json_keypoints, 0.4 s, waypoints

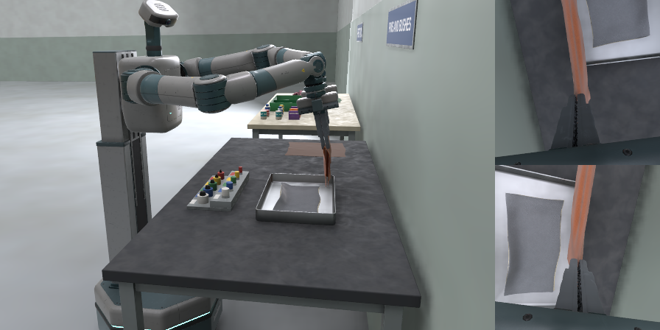R 751 -310 194, 21 0 -98, 98 -1 21, 2. L 753 -108 195, 21 0 -98, -98 0 -20, 2. Base. Camera 741 -1746 534, -17 95 -28, 99 17 -1
{"right": {"points": [725.3, -310.7, 311.4, 739.6, -310.4, 191.7, 761.5, -310.6, 196.4]}, "left": {"points": [728.8, -107.5, 312.3, 742.5, -108.0, 192.5, 764.3, -107.9, 197.1]}, "base": [0.0, 0.0, 0.000]}

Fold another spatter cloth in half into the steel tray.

{"right": {"points": [725.2, -310.3, 311.6, 740.3, -310.5, 192.1, 760.6, -310.7, 196.5]}, "left": {"points": [729.0, -106.6, 312.1, 743.5, -106.7, 192.6, 763.9, -106.6, 196.9]}, "base": [0.1, -95.1, 0.001]}
